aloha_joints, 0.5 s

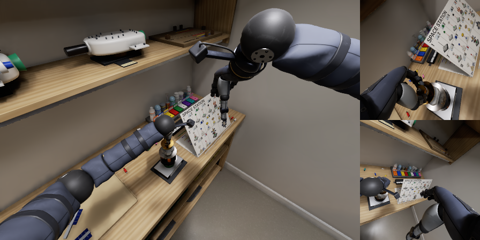R joints 106 42 -76 117 -104 97 -108, 492 -130 528, 0 0 -100, 100 0 0, 96, tips 15 -12 123, 21 106 124, 4 106 125, -13 107 122, -28 104 102. L joints 53 13 -59 84 17 -87 64, 621 41 231, 0 0 -100, -98 -19 0, 21, tips 17 -29 124, 23 -64 124, 6 -66 125, -10 -40 63, -21 -39 57. Torso joints 876. Base. Head -2 41. Camera 134 -4 776, 76 -3 -65, -3 -100 0
[0.917, 0.226, -1.031, 1.472, 0.295, -1.525, 1.115, 0.22, 0.017, -0.029, 0.124, 0.023, -0.064, 0.124, 0.006, -0.066, 0.125, -0.010, -0.040, 0.063, -0.021, -0.039, 0.057, 1.842, 0.737, -1.321, 2.047, -1.819, 1.688, -1.880, 1.00, 0.015, -0.012, 0.123, 0.021, 0.106, 0.124, 0.004, 0.106, 0.125, -0.013, 0.107, 0.122, -0.028, 0.104, 0.102, 0.876, 0.000, 0.000, 0.000, -0.034, 0.710]

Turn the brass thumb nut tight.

[0.978, 0.399, -1.036, 1.402, 0.959, -1.072, 0.049, 0.06, 0.016, -0.047, 0.118, 0.022, -0.058, 0.123, 0.005, -0.057, 0.122, -0.010, -0.040, 0.059, -0.021, -0.039, 0.053, 1.840, 0.737, -1.322, 2.045, -1.821, 1.686, -1.882, 1.00, 0.015, -0.012, 0.123, 0.021, 0.106, 0.124, 0.004, 0.106, 0.125, -0.013, 0.107, 0.122, -0.028, 0.104, 0.102, 0.876, 0.000, 0.000, 0.000, -0.034, 0.710]
